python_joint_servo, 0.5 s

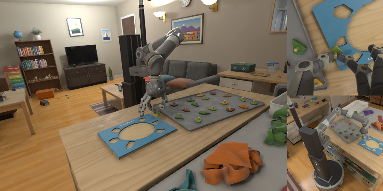R joints 7 69 -67 85 41 84 22, 498 -448 86, -1 0 -100, -64 -77 0, 7, tips 0 -16 175, 30 95 176, 0 14 177, -30 95 176. Torso joints 791. Base. Camera 1021 -1159 476, -62 72 -32, 77 63 -8
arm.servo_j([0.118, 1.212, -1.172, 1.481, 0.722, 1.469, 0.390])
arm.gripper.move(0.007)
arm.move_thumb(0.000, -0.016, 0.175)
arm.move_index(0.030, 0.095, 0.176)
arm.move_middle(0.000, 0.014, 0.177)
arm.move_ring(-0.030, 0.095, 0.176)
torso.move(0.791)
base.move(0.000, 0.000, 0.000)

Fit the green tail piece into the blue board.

arm.servo_j([0.168, 1.329, -1.251, 1.379, 0.804, 1.567, 0.775])
arm.gripper.move(0.000)
arm.move_thumb(0.000, -0.009, 0.172)
arm.move_middle(0.000, 0.004, 0.172)
